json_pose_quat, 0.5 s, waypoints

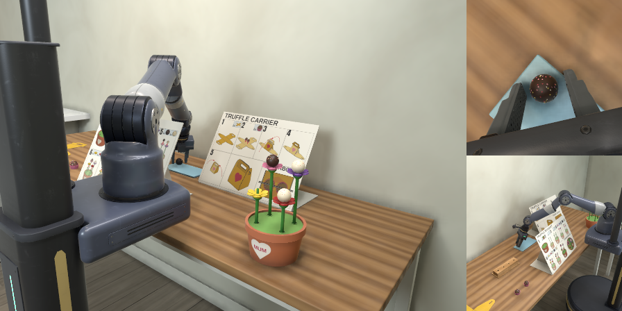R 615 444 29, 22 33 -92, 83 -56 0, 46. Base. Camera -422 -689 475, 75 60 -27, 63 -78 2
{"arm": {"position": [0.615, 0.444, 0.029], "rotation": [0.095, -0.867, -0.457, -0.175], "gripper": 0.046}, "base": [0.000, 0.000, 0.000]}

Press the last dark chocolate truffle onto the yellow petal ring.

{"arm": {"gripper": 0.020}}
